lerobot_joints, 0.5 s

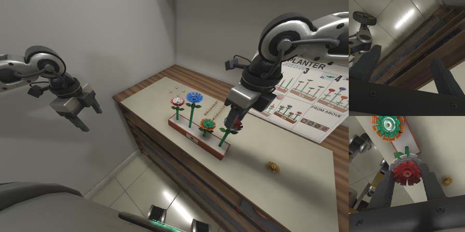R joints 111 33 -102 112 -73 84 27, 380 -95 205, 0 0 -100, 76 -65 0, 41. L joints 90 93 -90 124 -90 90 -50, 312 390 141, 0 0 -100, 99 16 0, 78. Torso joints 436. Base. Camera 117 20 468, 65 17 -74, 26 -97 0
{"right_j1.pos": 111.5, "right_j2.pos": 33.0, "right_j3.pos": -102.0, "right_j4.pos": 112.2, "right_j5.pos": -73.4, "right_j6.pos": 83.6, "right_j7.pos": 26.6, "right_grip.pos": 38, "left_j1.pos": 90.3, "left_j2.pos": 93.1, "left_j3.pos": -90.2, "left_j4.pos": 123.9, "left_j5.pos": -90.1, "left_j6.pos": 90.0, "left_j7.pos": -50.2, "left_grip.pos": 71, "t1.pos": 435.9, "forward.pos": 0.0, "left.pos": 0.0, "turn_left.pos": 0.0}

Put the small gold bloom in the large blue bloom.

{"right_j1.pos": 113.0, "right_j2.pos": 33.0, "right_j3.pos": -100.6, "right_j4.pos": 111.4, "right_j5.pos": -71.4, "right_j6.pos": 85.5, "right_j7.pos": 26.1, "right_grip.pos": 44, "left_j1.pos": 90.3, "left_j2.pos": 93.1, "left_j3.pos": -90.2, "left_j4.pos": 123.9, "left_j5.pos": -90.1, "left_j6.pos": 90.0, "left_j7.pos": -50.2, "left_grip.pos": 71, "t1.pos": 435.9, "forward.pos": 0.0, "left.pos": 0.0, "turn_left.pos": 0.0}
